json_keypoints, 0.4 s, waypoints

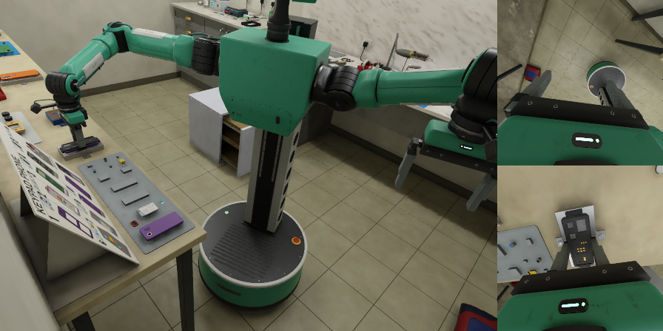R 439 -550 905, -1 1 -100, -36 -93 -1, 44. L 513 496 1191, 0 0 -100, 0 -100 0, 110. Base. Camera 1050 346 1521, -75 -30 -58, -43 90 9
{"right": {"points": [440.3, -551.1, 1024.6, 450.9, -520.5, 904.8, 427.8, -579.6, 904.5]}, "left": {"points": [512.9, 496.4, 1310.8, 512.7, 431.4, 1190.8, 512.6, 561.4, 1190.8]}, "base": [0.0, 0.0, 0.000]}

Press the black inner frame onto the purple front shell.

{"right": {"points": [439.9, -550.6, 1018.9, 448.6, -525.0, 899.0, 429.4, -574.2, 898.8]}, "left": {"points": [512.1, 496.9, 1310.9, 512.0, 431.8, 1191.0, 512.0, 561.8, 1190.9]}}
